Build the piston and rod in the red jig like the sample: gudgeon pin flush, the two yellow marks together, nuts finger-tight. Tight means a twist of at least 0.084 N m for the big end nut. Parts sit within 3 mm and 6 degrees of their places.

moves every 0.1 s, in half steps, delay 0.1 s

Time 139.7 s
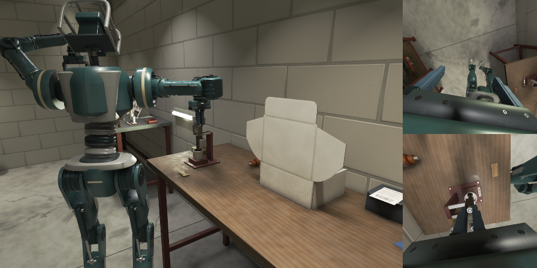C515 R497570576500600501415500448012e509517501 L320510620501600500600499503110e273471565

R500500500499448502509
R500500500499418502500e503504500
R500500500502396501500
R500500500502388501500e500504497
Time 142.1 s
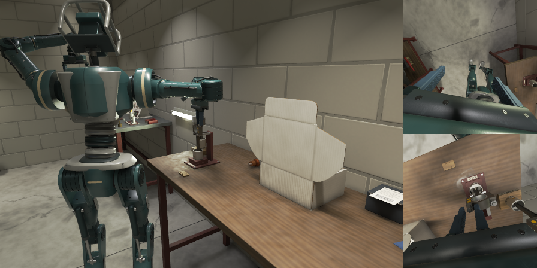C515 R497570576500600500446500584021e509519501 L320509620500600500600500503110e273471565

R500500500500440500487
R500500500499490502500
R500500500500538500500e499502502
R500500500498578499500
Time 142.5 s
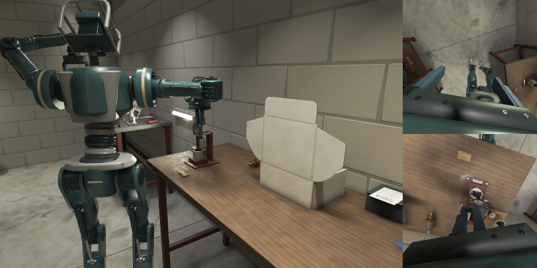C515 R497570576500600500416500554013e509519501 L320510620500600500600500503110e273471565

R501500498498604499500e500500500
R501500498498614499495
R500500500498614499500e500500500
R500500500498616499500
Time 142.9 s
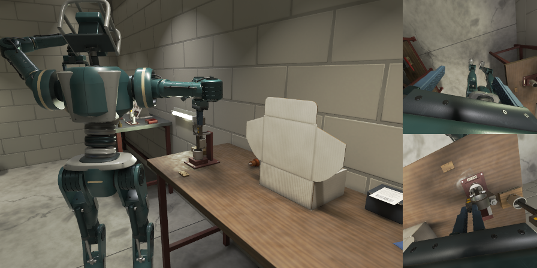C515 R497570576500600500471500596012e509519501 L320510621501600500600499503110e273471565

R501500498498616499500e500498497
R501500498498616499500
R501500498498614499500e502500501
R501500498498614499500
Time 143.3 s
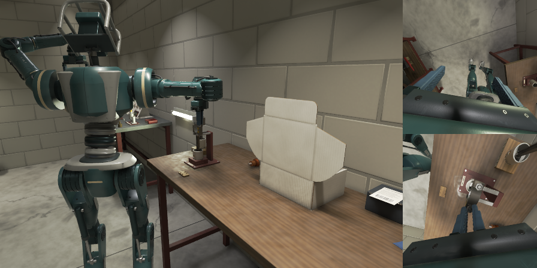C515 R497570576499600500556500583012e509519501 L320510621501600500600499503110e273471565

R501500498498616499500e502500501
R501500498497616498500
R501500498497610498500e503500502
R501500498498582499500
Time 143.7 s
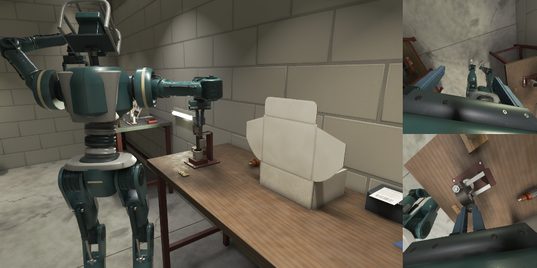C515 R497570576500600500599500511012e509518501 L320509621500600500600500503110e273471565

R501500498500554500500
R501500498498540499500
R500500500498538499500
R501500498498538499500e502504501
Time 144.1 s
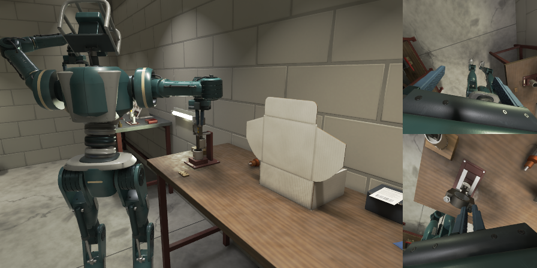C515 R497570576499600500593501463012e509518501 L320510620500600500600500503110e273471565

R501500498500542500500
R501500498498570499500
R501500498498600499500e500496500
R501500498498614499500
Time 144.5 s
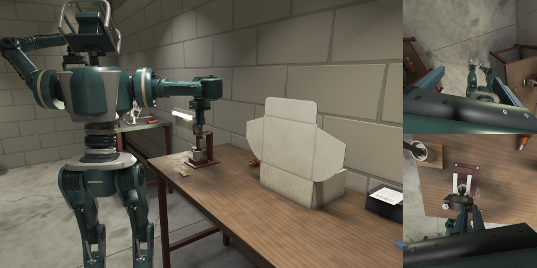C515 R497570576499600500572501430012e509518501 L320510621501600500600499503110e273471565

R501500498498614499500e500500500
R501500498497614498500
R501500498497616498500e502500504
R500500500498614499500
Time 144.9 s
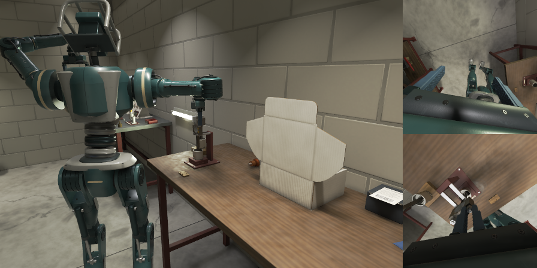C515 R497571576500600501494501400012e509517501 L320510621501600500600499503110e273471565

R500500500498612499500e502502501
R500500500498590499500
R500500500498564499500
R500500500500536500500
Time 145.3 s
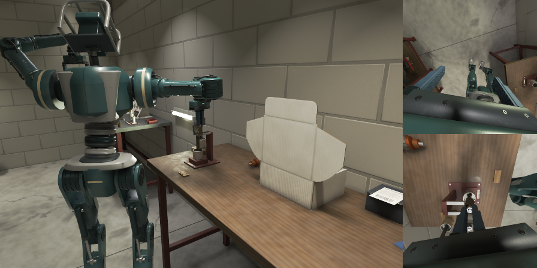C515 R497571576500600500425500434012e509517501 L320510620501600500600499503110e273471565

R500500500500512500500
hold
hold
R500500500500476500510
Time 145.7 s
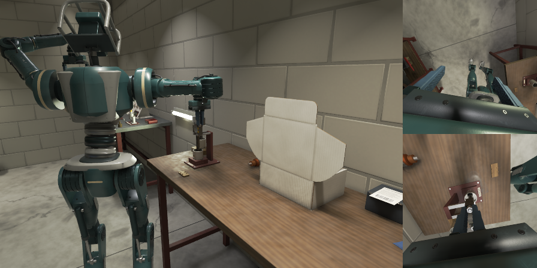C515 R497571576500600500415500447012e509517501 L320510620500600500600500503110e273471565

R500500500500448500509e501508498
R500500500502418501500
R500500500502396501500
R501500498500386500500e500502503
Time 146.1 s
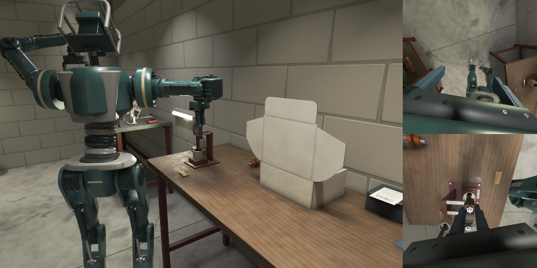C515 R497571576500600501439500420021e509518501 L320510620500600500600500503110e273471565

R500500500500386500500
R500500500502386501500e500506500
R500498500502386501500
R500498500500386500500
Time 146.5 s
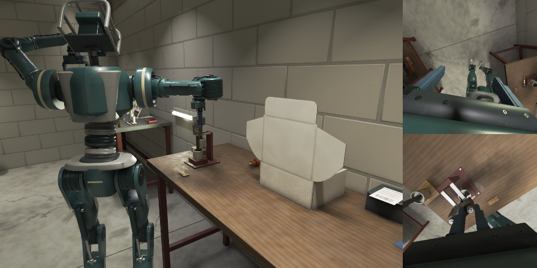C515 R497571576500600500521500402021e509518501 L320510620500600500600500503110e273471565

R500500500500384500500e502502501
R500500500502384501500
R500500500502386501500e500506500
R500500500500386500500 Le502494497
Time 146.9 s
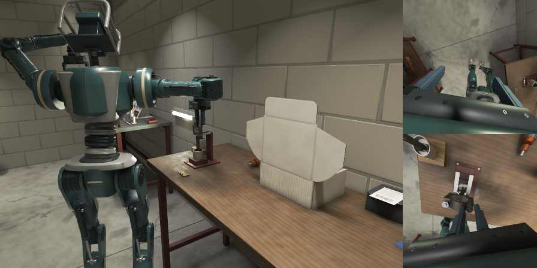C515 R497570576500600500588500453021e509518501 L320510621501600500600499503110e273471565

R500500500500384500500
R500500500500384503500e502500501
R500500500500386503500
R500500500502386501500e500504500
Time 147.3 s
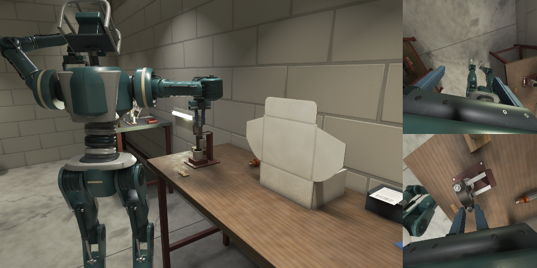C515 R497570575500600500593500538021e509518502 L320510620501600500600499503110e273470564

R500500500502384501500
R500500500502386501500e502504501
R500500500502386501500
R500500500502386501500e501504498
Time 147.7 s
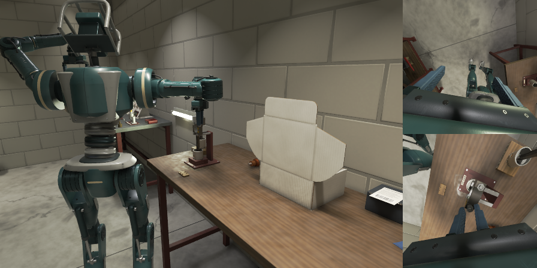C515 R497570576500600500530500595021e509519501 L320510620501600500600499503110e273470564

R500500500500386500500
R500500500500386500500e500504500 Le499500502
R500500500502388501500
R500502500502408501500
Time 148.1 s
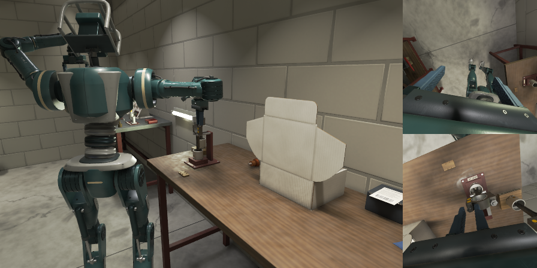C515 R497570576500600500447500585021e509519502 L320509620500600500600500503110e273471565

R500502500500438500487e499502502
R500500500500488500500
R500500500500536500500
R501500498498574499500e500502500
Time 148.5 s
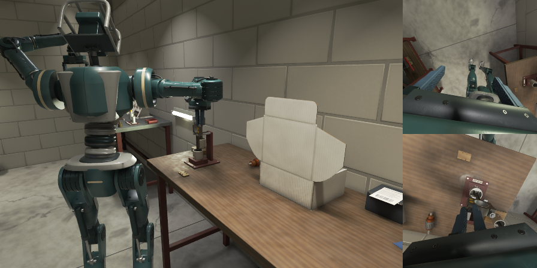C515 R497570576500600501416500554013e509519501 L320509620500600500600500503110e273470565

R501500498498598499500
R500500500498608499500e501500498
R500500500498610499492
R500500500498608499500e500500500
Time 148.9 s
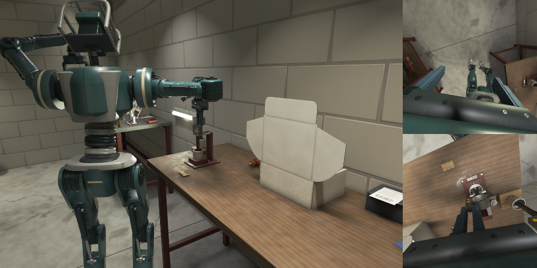C515 R497571576500600500468500595012e509519501 L320510620501600500600499503110e273470565

R500500500498610499500
R500500500498610499500e501500498
R500500500498610499500
R500500500498608499500e501500498
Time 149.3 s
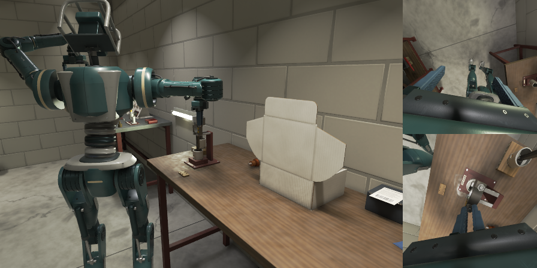C515 R497571576500600500549500587012e509519502 L320510620500600500600500503110e273470565

R500500500498610499500
R500500500498610499500e501500498
R500500500498610499500
R500500500498610499500e501500498
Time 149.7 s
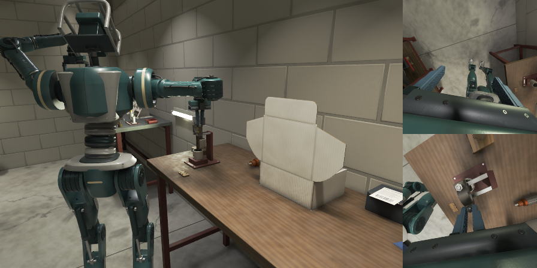C515 R497571576500600500597500523012e509519502 L320510620501600500600499503110e273471565

R500500500500606497500
R501500498500586497500
R501500498498566499500e502502501
R500500500498560499500
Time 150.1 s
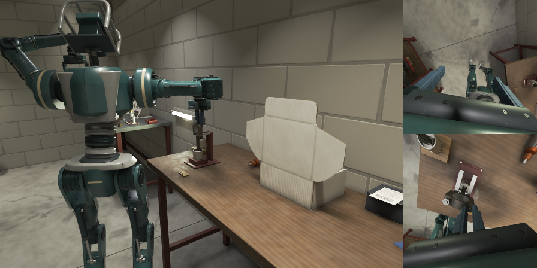C515 R497571576500600500586500450012e509518501 L320510620500600500600500503110e273471565

R500500500500560500500
R500500500500562500500
R500500500498562499500e502502501
R501500498498562499500
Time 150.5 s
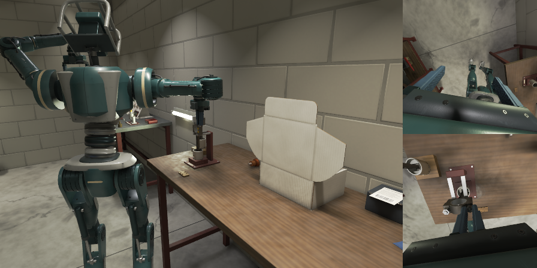C515 R497571576500600500555500416012e509517501 L320510620500600500600500503110e273470565

R501500498500564500500
R501500498498564499500e501502498
R501500498498562499500
R500500500500492500500
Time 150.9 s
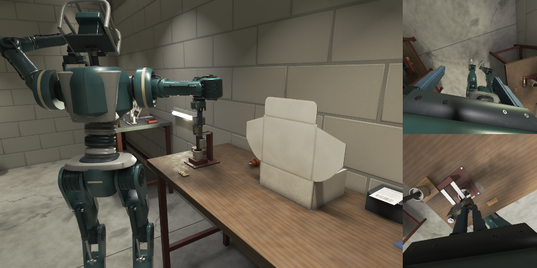C515 R496571576500600500511500401012e509518501 L320510621501600500600499503110e273470565

hold
hold
hold
hold
R498500499500512500500
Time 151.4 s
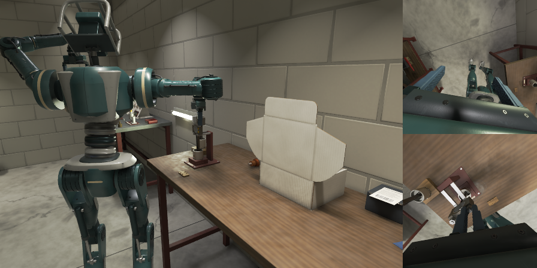C515 R497571576500600501513501401012e509517501 L320510621500600500600500503110e273470565

R498500499500524500500
R500500500500518500500
hold
hold
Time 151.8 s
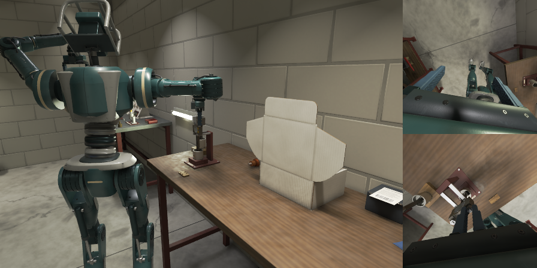C515 R496571576500600501503501400012e509517501 L320510620501600500600499503110e273470565

R501500498500502500510
R501500498500502500509
R500498500
hold
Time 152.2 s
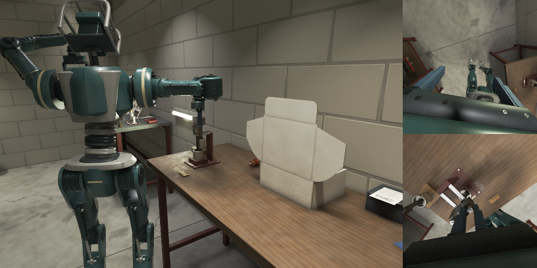C515 R497571575500600501502501400021e509517501 L320510620501600500600499503110e273470565

R499496502500498500540
R498474503500496500540
R490448510500488500540e509510519
R472436532500460500540
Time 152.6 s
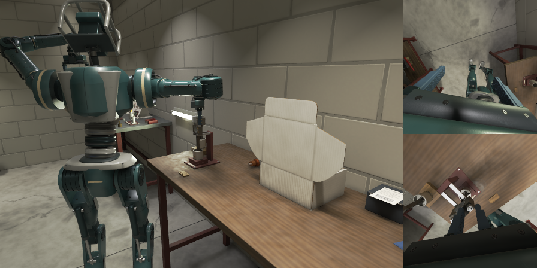C515 R496568576500600501503501400030e509517501 L320510620500600500600500503110e273470565

R457440553500430500500
R452458559500412500500
R452478557499404502500
R450494553500400503500
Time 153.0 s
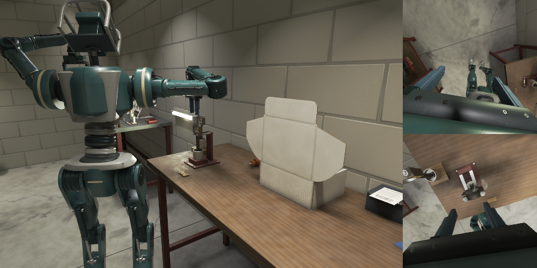C515 R488556585500600501547500412066e515518517 L320510621500600500600500503110e273470565

R449504550502402501500
R451512548502402501500
R451518548502400501500
R451526544502400501500
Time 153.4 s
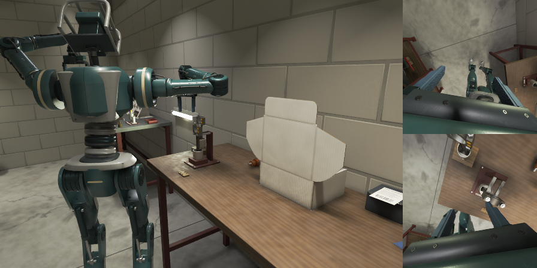C515 R477556597499600500595500469070e518517536 L320510620500600500600500503110e273470565

R451532537502398501500
R455536532502400501500
R457538528502402501500
R461542524502400501500e491504547 Le502500501
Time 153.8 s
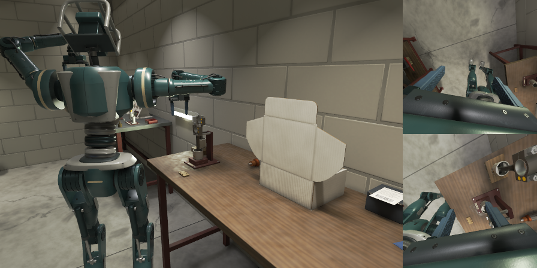C515 R467563605500600500590500543070e517518551 L320510620500600500600500503110e273470565

R466546517502398501500
R470544511502400501500
R473546503499402502500
R477546498500400503500
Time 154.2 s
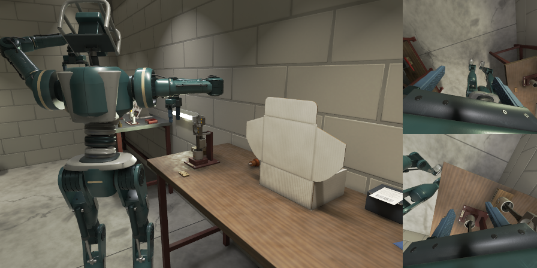C515 R459572609500600500535500594070e515520560 L320510620500600500600500503110e273470565

R483544493502400501500
R489540487502400501500
R493538483500400503500
R498536476499400502500
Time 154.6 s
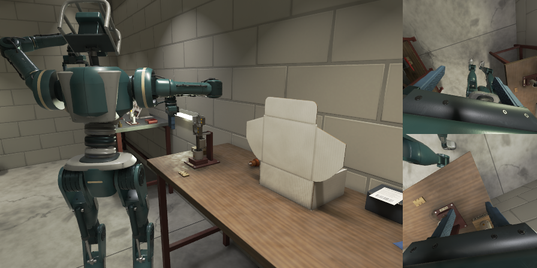C515 R455582608500600500461500592070e514523562 L320510620500600500600500503110e273470565

R503532472500406500500
R509524470502424501500
R512516469502446501500
R507508480500472500500
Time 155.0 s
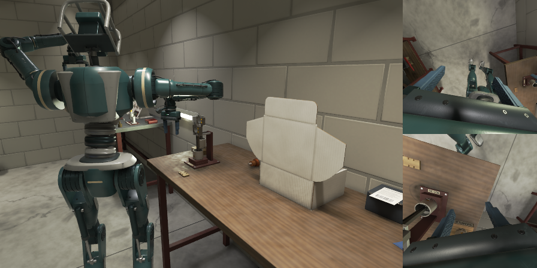C515 R455589602500600500411500546070e515524558 L320510621501600500600499503110e273470565

hold
hold
hold
hold
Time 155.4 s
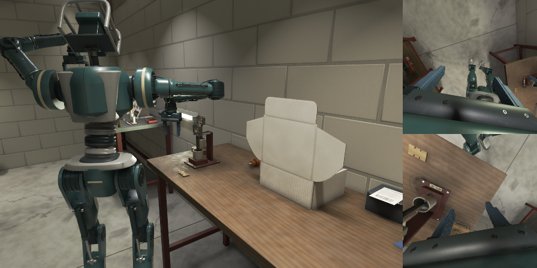C515 R456590600500600500406500535070e516524556 L320510621501600500600499503110e273470565

hold
hold
hold
hold
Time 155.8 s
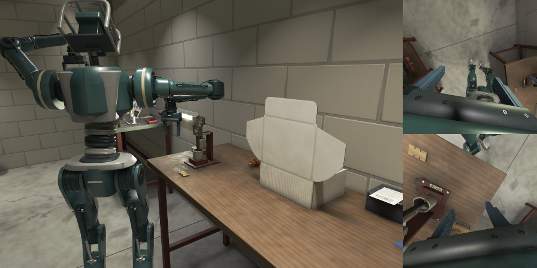C515 R456590600500600500406500535070e516524556 L320510620501600500600499503110e273470565

hold
hold
hold
hold
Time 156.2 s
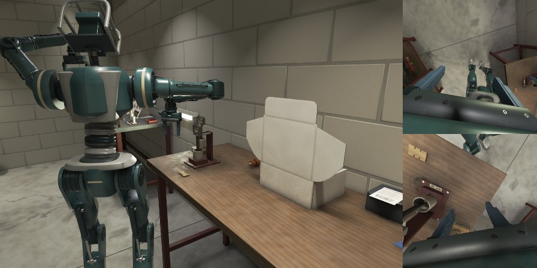C515 R456590600500600500406500535070e516524556 L320510620501600500600500503110e273470565

done
